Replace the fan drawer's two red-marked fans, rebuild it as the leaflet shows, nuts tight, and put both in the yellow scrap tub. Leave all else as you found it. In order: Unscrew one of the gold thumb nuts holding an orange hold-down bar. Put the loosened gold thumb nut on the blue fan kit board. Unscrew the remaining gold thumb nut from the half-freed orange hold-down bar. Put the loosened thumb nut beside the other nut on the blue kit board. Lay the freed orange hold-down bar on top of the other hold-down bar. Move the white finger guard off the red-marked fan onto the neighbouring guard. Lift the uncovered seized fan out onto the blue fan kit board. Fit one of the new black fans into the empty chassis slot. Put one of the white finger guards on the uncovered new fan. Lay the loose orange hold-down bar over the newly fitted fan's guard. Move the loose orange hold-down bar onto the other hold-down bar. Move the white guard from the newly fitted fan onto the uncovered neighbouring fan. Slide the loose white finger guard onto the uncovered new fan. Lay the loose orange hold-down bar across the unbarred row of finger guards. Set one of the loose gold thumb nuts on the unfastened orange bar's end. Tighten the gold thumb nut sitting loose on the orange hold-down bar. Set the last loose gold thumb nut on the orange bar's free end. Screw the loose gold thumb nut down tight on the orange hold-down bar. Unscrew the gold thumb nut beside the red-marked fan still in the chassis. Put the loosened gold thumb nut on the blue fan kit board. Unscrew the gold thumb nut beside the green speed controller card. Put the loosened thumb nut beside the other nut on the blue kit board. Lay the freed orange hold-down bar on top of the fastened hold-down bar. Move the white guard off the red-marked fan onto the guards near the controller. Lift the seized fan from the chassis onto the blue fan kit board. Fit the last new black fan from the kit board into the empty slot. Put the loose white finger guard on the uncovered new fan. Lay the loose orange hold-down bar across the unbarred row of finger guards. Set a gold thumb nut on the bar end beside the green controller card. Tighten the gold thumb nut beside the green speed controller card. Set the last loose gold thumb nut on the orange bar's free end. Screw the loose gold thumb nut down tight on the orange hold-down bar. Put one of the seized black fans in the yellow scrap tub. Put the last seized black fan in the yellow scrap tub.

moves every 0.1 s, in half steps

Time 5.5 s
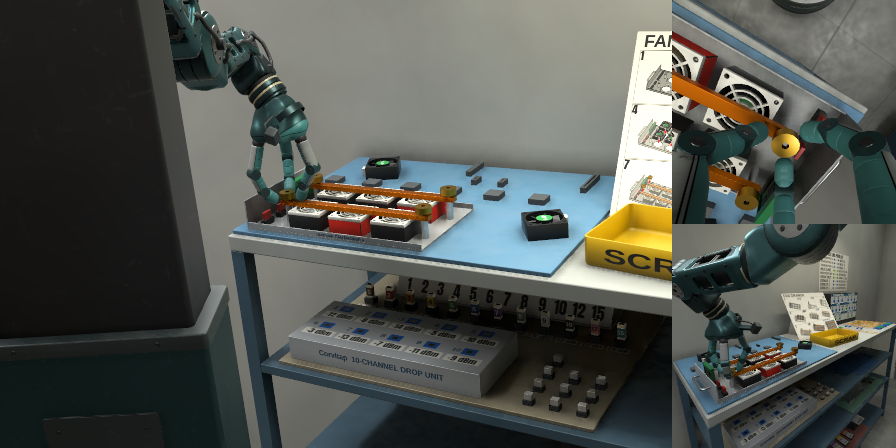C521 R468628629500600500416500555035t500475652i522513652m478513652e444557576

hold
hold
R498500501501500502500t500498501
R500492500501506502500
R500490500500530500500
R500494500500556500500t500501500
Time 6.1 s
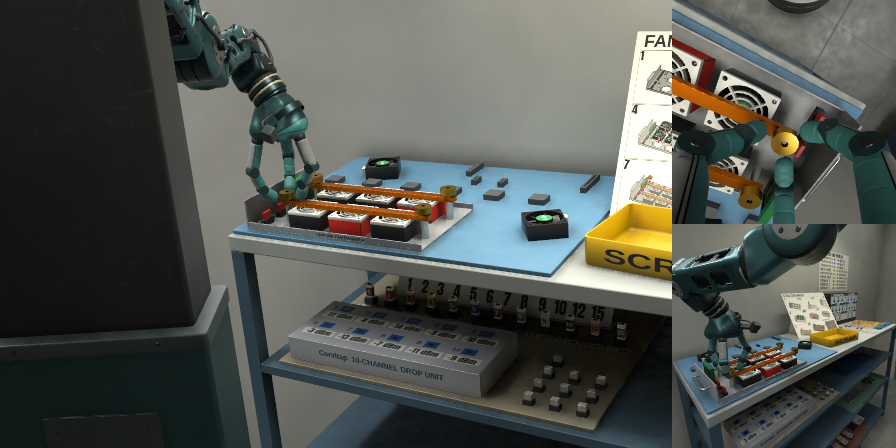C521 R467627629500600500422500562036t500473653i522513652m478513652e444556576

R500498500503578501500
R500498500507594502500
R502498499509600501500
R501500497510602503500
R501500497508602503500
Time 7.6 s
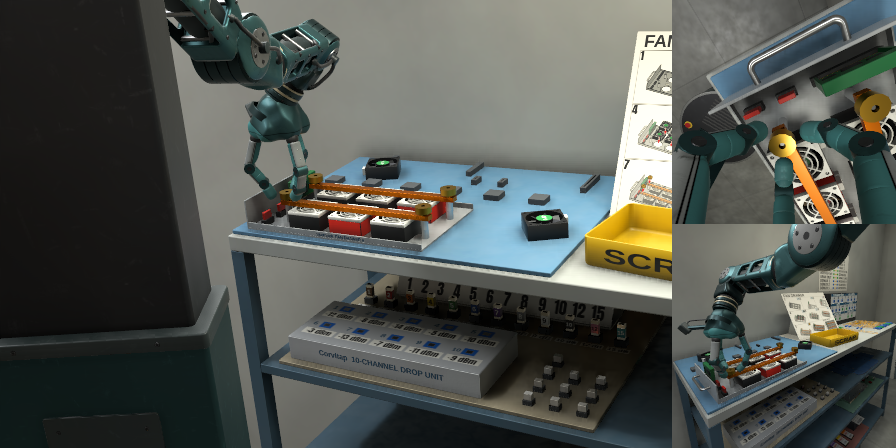C521 R467627629500600500600500498035t500474653i522513652m478513652e459559569

hold
hold
R500502500500500500500
hold
Rt500501500
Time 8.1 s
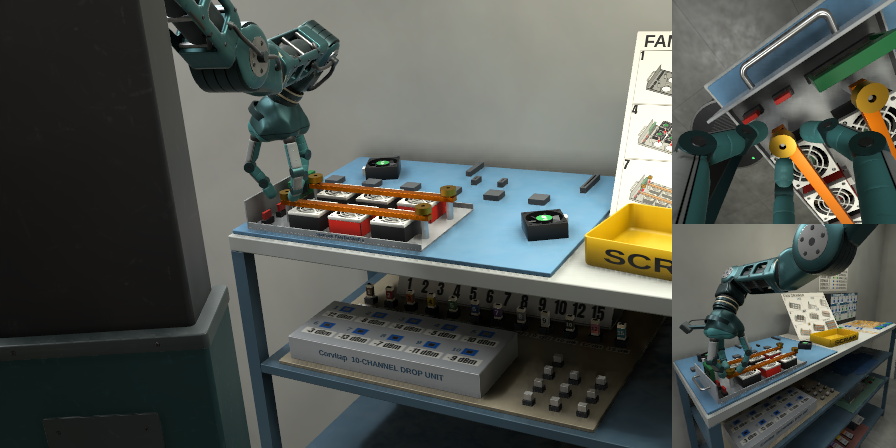C521 R467627630500600500600500490035t500474653i522513652m478513652e459560568

R499500498500498500500t500505500i496498500m504498500
R499502498500496500500t500505500
R501502497500496500500t500505500
R502502499499496498500t500505500i496498500m504498500
R500500500499494498500t500505500i496498500m504498500
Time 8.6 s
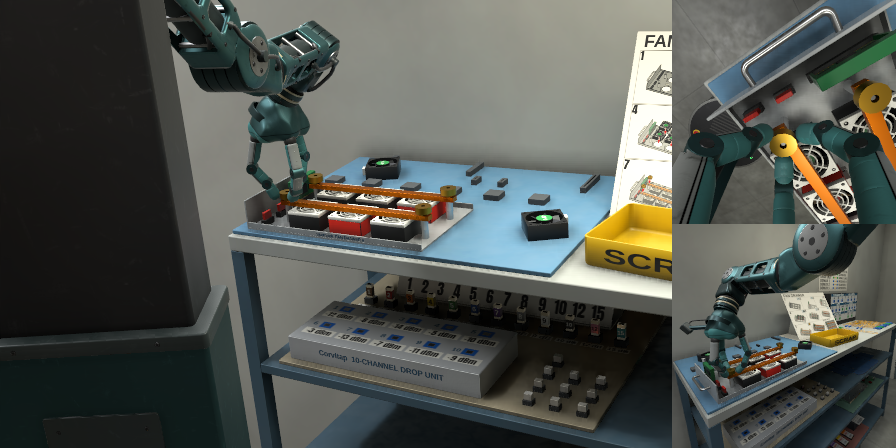C521 R467628629500600500600500493025t500480653i518511652m482511652e459560568

R498500501500490500500t500500499i496498500m504498500
R500500500500460500500t500500499i499499500m500500501
R502500499500420500500t500508497i492495496m508495496
R500500500501394497500t500518492i482490489m518490489
R500500500505386496500t500520491i480489488m520488487
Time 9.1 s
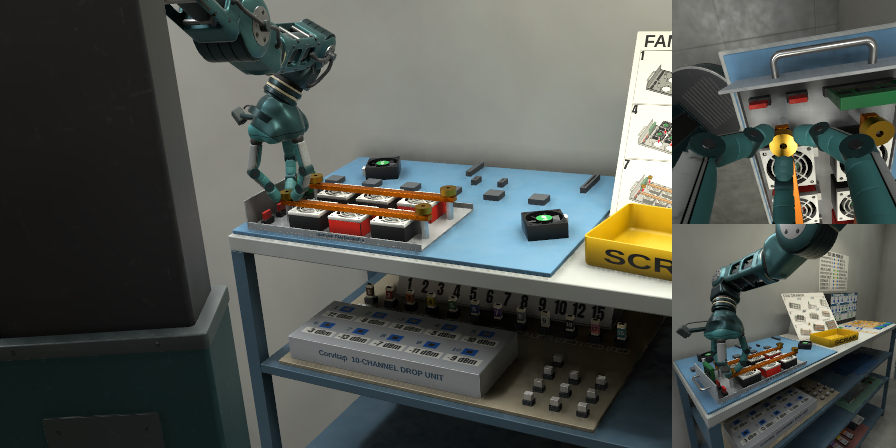C521 R467628629501600501591499542020t500481653i515509652m484509652e460549577

R500498500507384495500t500520490i480488488m520488487
R502498499506382493500t500521489i478487486m523486485
R502498499504382494500t500523487i476486483m526485482
R503498501498382494500t500524487i475485482m527484481
R501498502494382496500i475485482
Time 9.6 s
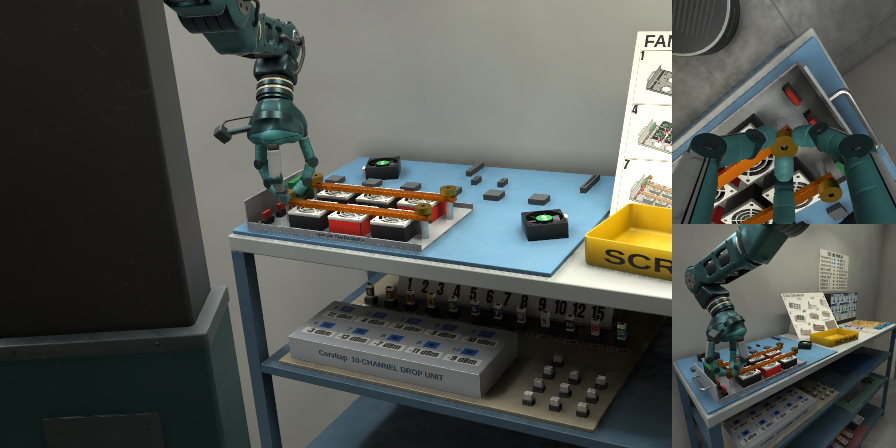C521 R467628629501600506508494600018t500483652i515509651m484509652e454542585

R501498504490382497500t500523488m527484481
R501498504491392499500
R501498502495406498500
R501498502499414498500
R501498502502408499500
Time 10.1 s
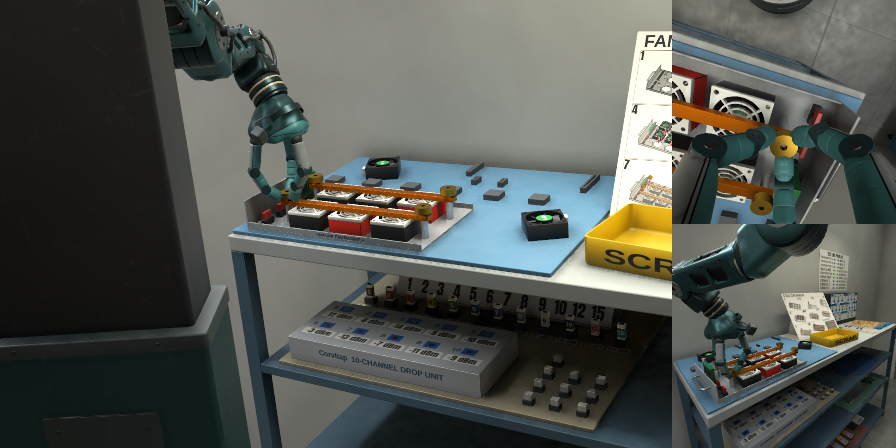C521 R467628629500600499425500566018t500483652i515508651m484509652e445554577

R501500502503394501500
R501500502502384499500
R501498502502382499500
R501500502500382500500
R498500501500382500500t500523487i475485483m527483481
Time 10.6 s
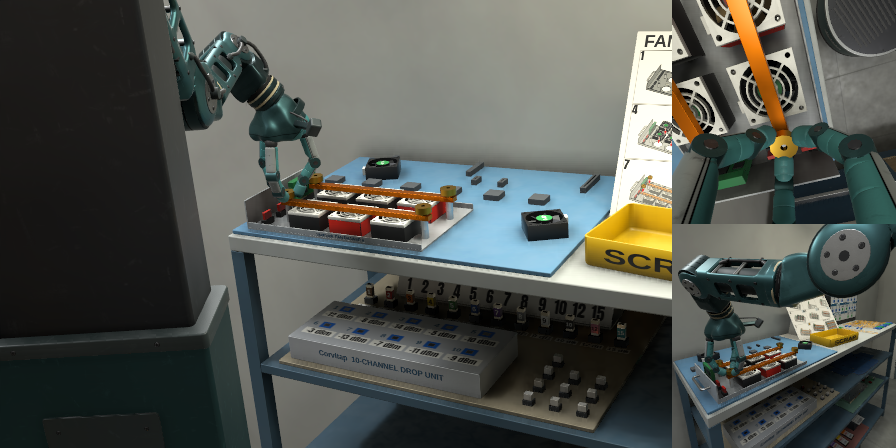C521 R467628629500600500402500481018t500483652i515508651m484509652e442571559

R498500501500384500500m527483480
R498500501500386500500i475485483m527483481
R500498500502416499500i475485483m527483481
R500498500503460501500m527483480
Ri475485483m527483480
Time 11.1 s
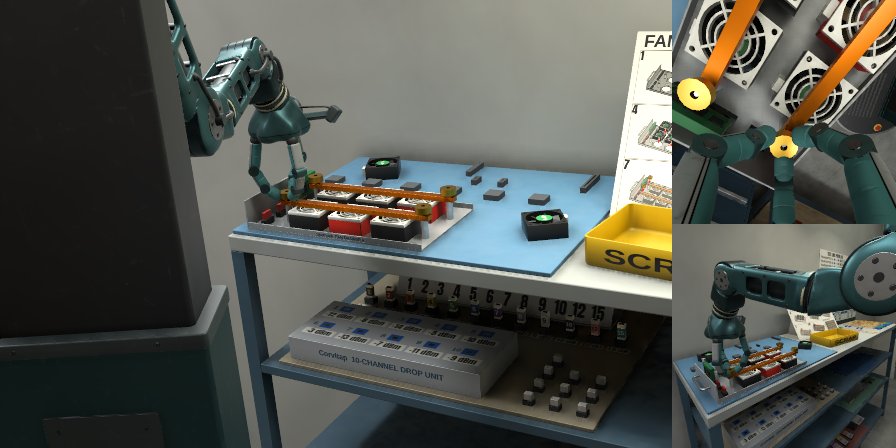C521 R467628629500600500454500411018t500483652i515508651m484509652e444576549

R498498501500500500500i475485483m527483480
Ri475485483m527483480
Rt500522488i476486484m526483482
Rt500511495i488493494m513491493
R498496501500502500500t500499500i499500500m501500500
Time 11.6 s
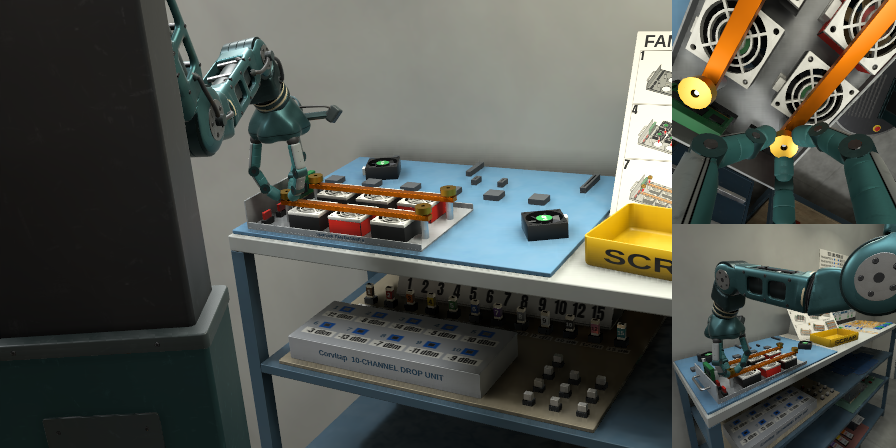C521 R467628629500600500455500411019t500482652i515509652m484509652e444576549

Ri501500500m499500500
R498498501500502500500t500499500i501501500m499501500
R500498500500504500500t500499499i501501499m499501499
R500500500500508500500t500497499i502501499m497501499
R499500498498536501500t500495500i504502500m496502500
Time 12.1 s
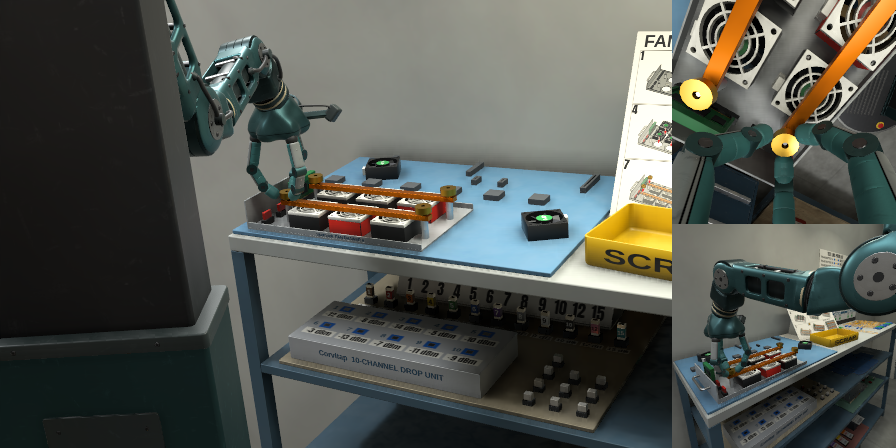C521 R467627629500600501451501413025t500479652i518510652m482510652e444575549

R499502498498578501500i504503500
R500502500500606500500i503501501
R501500502499614498500
R499498503499614498500
R499498503500616500500
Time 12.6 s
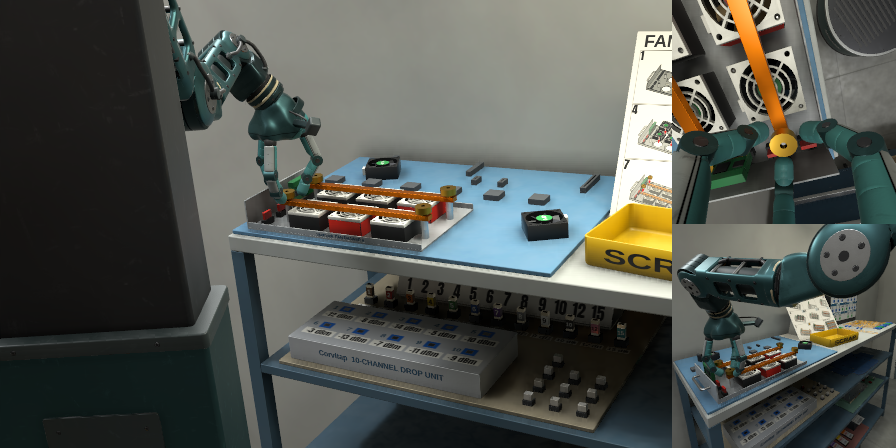C521 R467628629500600500400500491033t500475653i522513653m479512652e441570560

R500500500500616500500
R500500500500614500500
R501498502500608500500
R501498502500600500500
R502500499500596500500
